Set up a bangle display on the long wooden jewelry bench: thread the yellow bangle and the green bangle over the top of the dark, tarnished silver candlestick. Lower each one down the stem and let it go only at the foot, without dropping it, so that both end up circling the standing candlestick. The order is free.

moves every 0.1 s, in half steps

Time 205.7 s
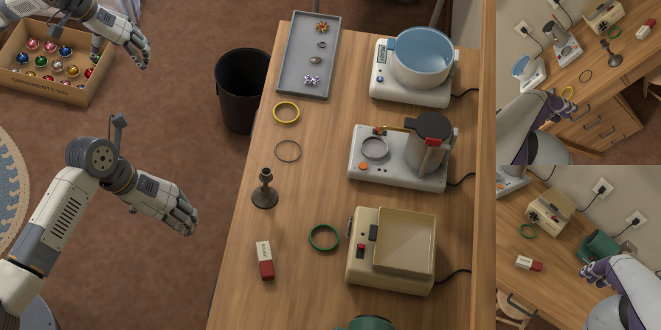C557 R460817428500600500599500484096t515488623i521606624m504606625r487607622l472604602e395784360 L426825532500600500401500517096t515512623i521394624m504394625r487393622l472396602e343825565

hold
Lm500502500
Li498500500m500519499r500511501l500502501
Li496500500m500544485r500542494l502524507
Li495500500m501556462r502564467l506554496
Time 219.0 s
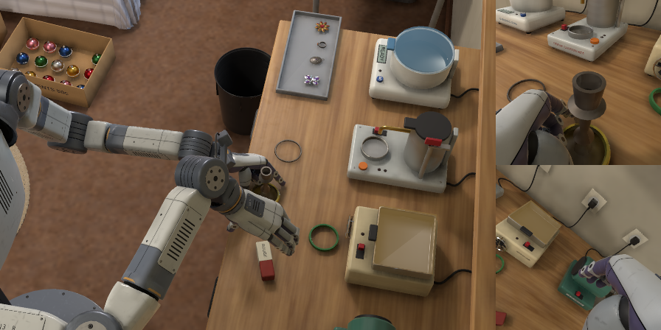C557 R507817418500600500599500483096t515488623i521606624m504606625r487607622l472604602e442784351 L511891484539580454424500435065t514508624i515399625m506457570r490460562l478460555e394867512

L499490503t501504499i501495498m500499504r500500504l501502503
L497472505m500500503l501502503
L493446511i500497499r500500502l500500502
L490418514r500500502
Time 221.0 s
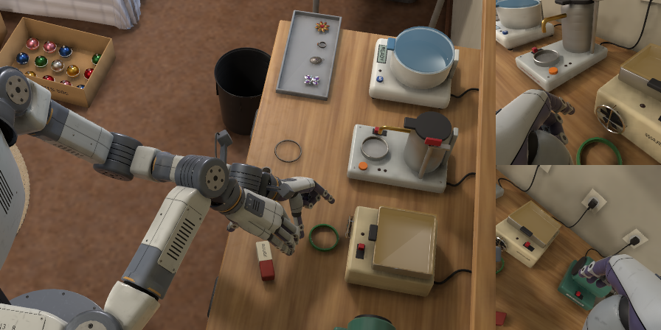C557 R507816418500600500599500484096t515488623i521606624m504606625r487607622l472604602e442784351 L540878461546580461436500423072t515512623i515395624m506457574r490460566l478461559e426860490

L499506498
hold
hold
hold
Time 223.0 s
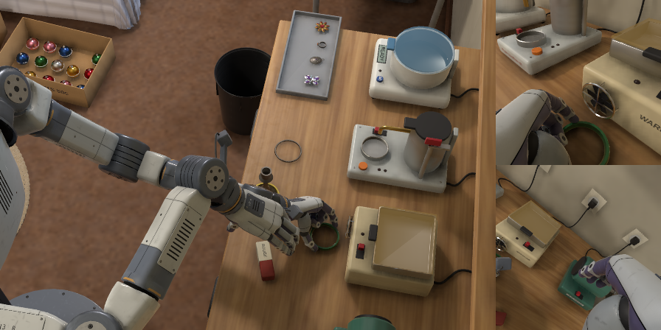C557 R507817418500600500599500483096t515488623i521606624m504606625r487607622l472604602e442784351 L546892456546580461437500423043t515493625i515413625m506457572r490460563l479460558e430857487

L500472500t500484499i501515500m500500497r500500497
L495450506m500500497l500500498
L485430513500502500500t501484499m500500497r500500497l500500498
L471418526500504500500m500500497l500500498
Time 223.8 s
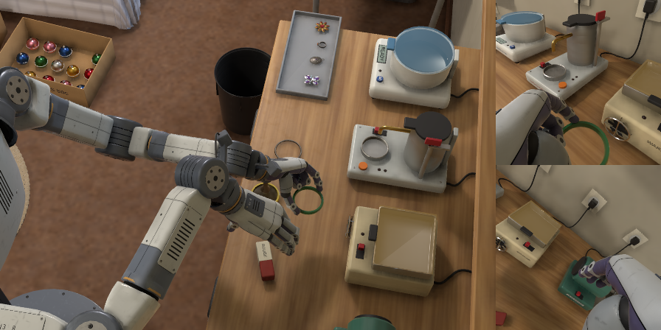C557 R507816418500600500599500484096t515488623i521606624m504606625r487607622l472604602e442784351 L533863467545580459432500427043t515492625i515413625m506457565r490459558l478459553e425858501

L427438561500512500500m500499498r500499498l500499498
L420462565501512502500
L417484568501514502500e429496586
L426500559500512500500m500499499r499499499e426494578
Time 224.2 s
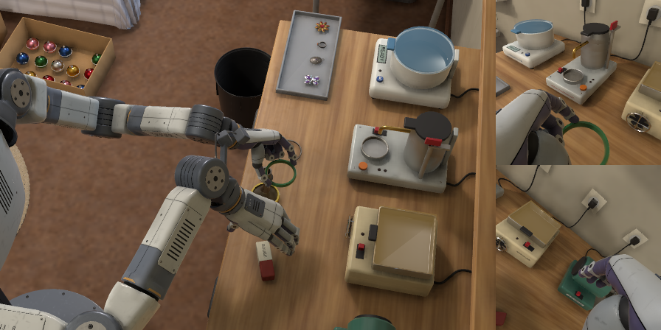C557 R507816418500600500599500484096t515488623i521606624m504606625r487607622l472604602e442784351 L516856480541580456426500432043t515492625i515413625m506456563r490458556l478458551e414858516

L443504545500510500500
L467504527
hold
L499502503
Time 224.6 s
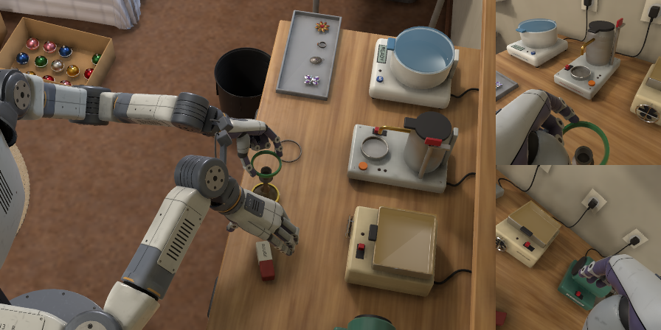C557 R507817418500600500599500484096t515488623i521606624m504606625r487607622l472604602e442784351 L510857485540580455424500435043t515492625i515413625m506455563r490458556l478458551e406857524

hold
hold
hold
hold
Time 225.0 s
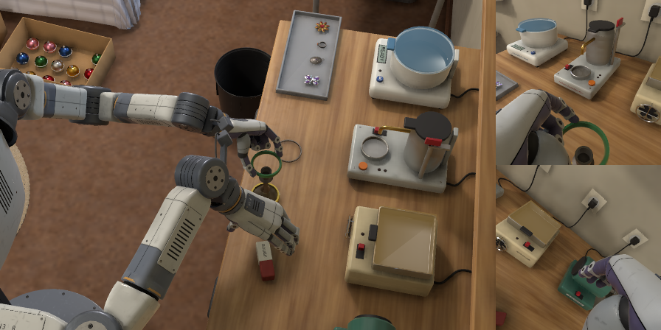C557 R507816418500600500599500483096t515488623i521606624m504606625r487607622l472604602e442784351 L510857485539580455424500435043t515492625i515413625m506455563r490458556l478458551e406857524

L497514499
L495528497
L495540497
L497544499
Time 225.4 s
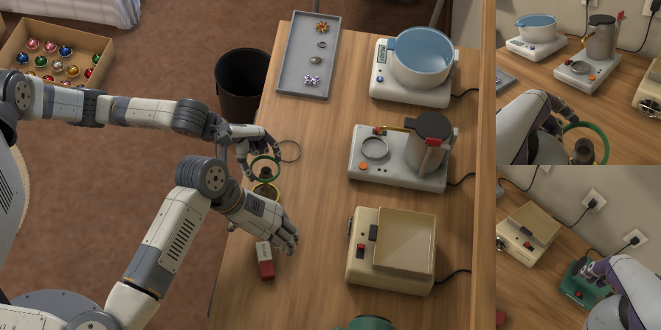C557 R507816418500600500599500484096t515488623i521606624m504606625r487607622l472604602e442784351 L510863485539580455424500435043t515492625i515413625m506455563r490458556l478458551e403858524

L500548500
L500548500
L500548500
L500548500
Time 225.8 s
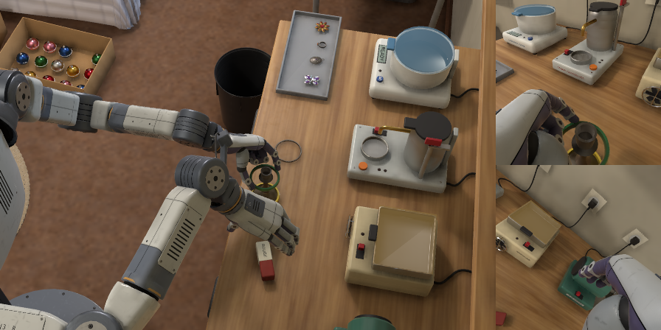C557 R507817418500600500599500484096t515488623i521606624m504606625r487607622l472604602e442784351 L510871485539580455424500435043t516492625i515413625m506455563r490458556l478458551e399861522

L501552497
L503554495
L503554497e487508494
L499552498
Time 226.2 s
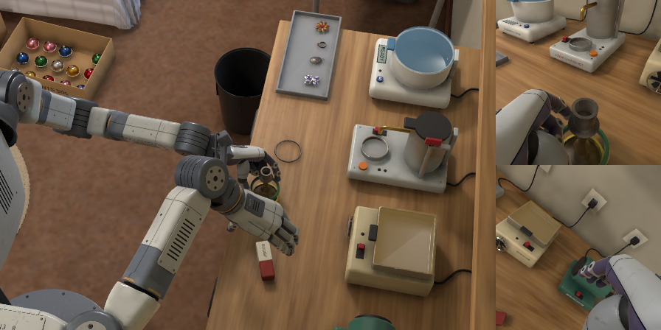C557 R507817418500600500599500483096t515488623i521606624m504606625r487607622l472604602e442784351 L510882484539580454424500435043t516492625i515413625m506455563r490458556l478458551e396863520

L500538500
L500526500t501488499i500511500
L500514500t500496500i500504500
Lt500501500i500499500
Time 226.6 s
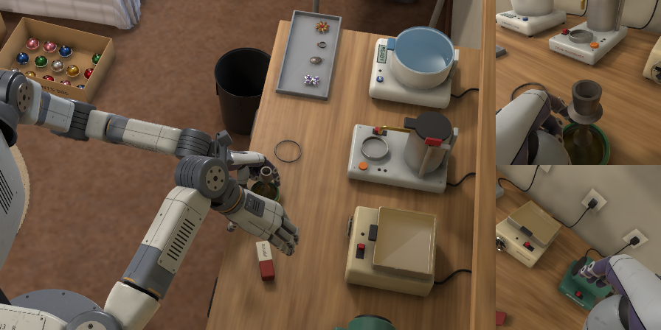C557 R507816418500600500599500483096t515488623i521606624m504606625r487607622l472604602e442784351 L510888484539580454424500435045t516493624i515412625m506455563r490458556l478458551e395864519

L500502500t500503500i501497500
Lt500505500i501495500
Lt499514500i500488500m500501505r500500503l501502503
Lm500502507r500501504l500501503
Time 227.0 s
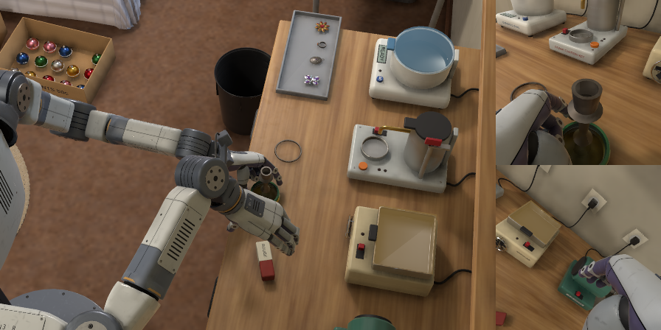C557 R507817418500600500599500484096t515488623i521606624m504606625r487607622l472604602e442784351 L510888484539580455424500435059t515503625i515402626m506456565r490458557l478459553e395864519

Li500492499m500501508r500502507l501502505
Li500498500m500500506r500500504l500501502
L499490503t500504499i500496499m500500505r500500504l500500502
L497472505r500500502l500500502
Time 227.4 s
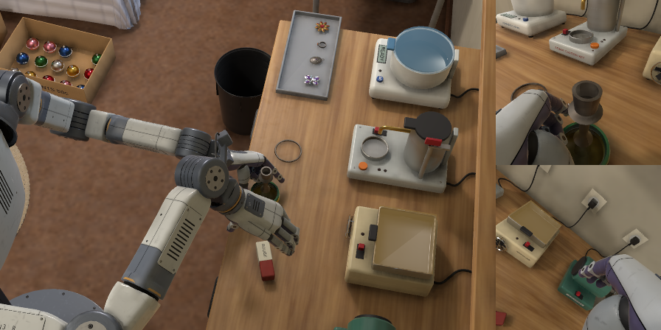C557 R507817418500600500599500484096t515488623i521606624m504606625r487607622l472604602e442784351 L510888484539580455424500435067t515509624i515398625m506456572r490459562l478460556e395864519

L493446511r500500502
L488420514r500500502
L481404521r500500502l501500501e510474539
L476394524l501500501e512468544
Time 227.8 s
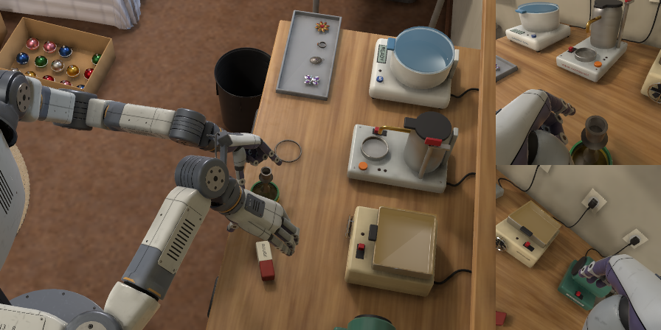C557 R507817418500600500599500484096t515488623i521606624m504606625r487607622l472604602e442784351 L507871488540580455424500435070t515512623i515396624m506457574r490459565l478460558e396860524

L463398529r500501501e501466548
L445410532l500501501
L426428536
L413448538
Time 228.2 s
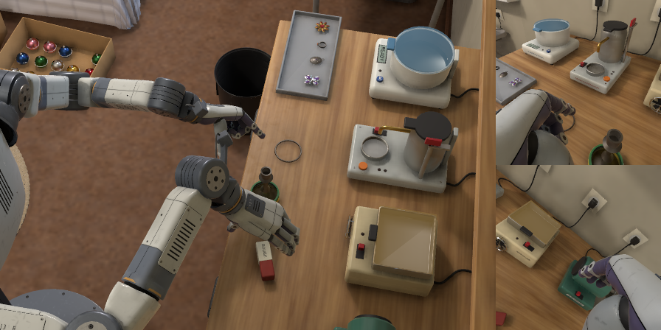C557 R507817418500600500599500484096t515488623i521606624m504606625r487607622l472604602e442784351 L495854494540580455424501435070t515512623i515396624m506457574r490460566l478461559e393854533

L419466534
L436478524
L462488514
L485496507
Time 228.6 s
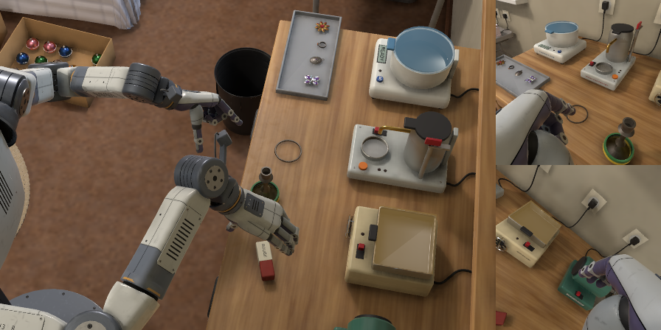C557 R507816418500600500599500484096t515488623i521606624m504606625r487607622l472604602e442784351 L484849499540580455424500435070t515512623i515396624m506457574r490460566l478461559e381852538

hold
hold
hold
hold
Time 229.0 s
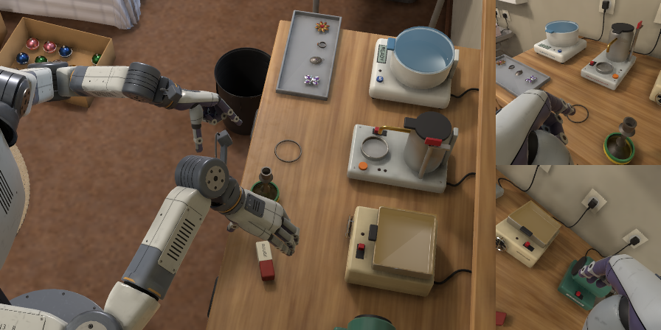C557 R507817418500600500599500483096t515488623i521606624m504606625r487607622l472604602e442784351 L484849499539580455424500435070t515512623i515396624m506457574r490460566l478461559e380852538

hold
hold
hold
hold
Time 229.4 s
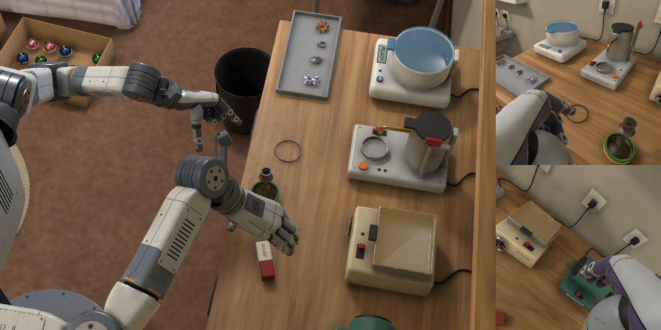C557 R507817418500600500599500483096t515488623i521606624m504606625r487607622l472604602e442784351 L484849499539580455424500435070t515512623i515396624m506457574r490460566l478461559e380852538

hold
hold
hold
hold
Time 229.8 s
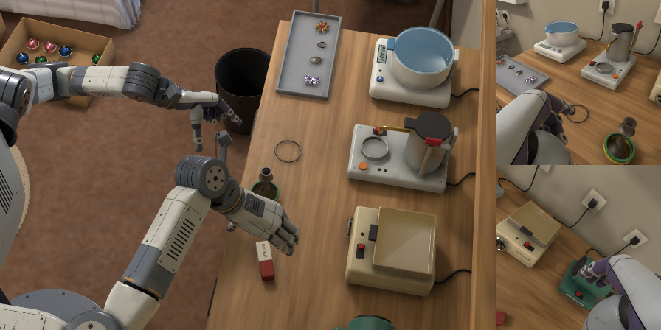C557 R507816418500600500599500484096t515488623i521606624m504606625r487607622l472604602e442784351 L484849499539580455424500435070t515512623i515396624m506457574r490460566l478461559e381852538

hold
hold
hold
hold
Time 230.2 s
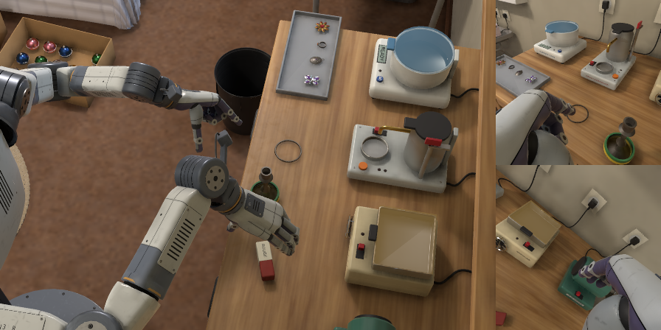C557 R507817418500600500599500484096t515488623i521606624m504606625r487607622l472604602e442784351 L484849499539580455424500435070t515512623i515396624m506457574r490460566l478461559e381852538

done
